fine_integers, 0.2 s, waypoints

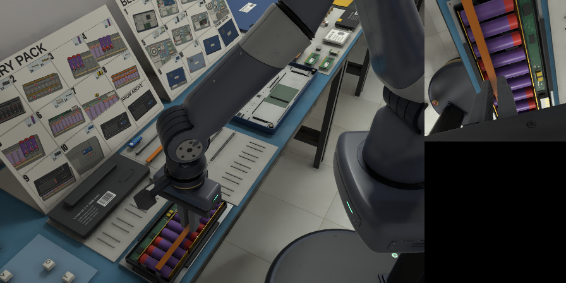R 496 126 56, 0 0 -100, 84 -55 0, 9. Camera 464 591 687, -2 -74 -68, -100 4 -1
49561,12622,5579,27603,14949,-52,882

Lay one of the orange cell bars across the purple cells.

49561,12608,5175,27636,14966,-15,0
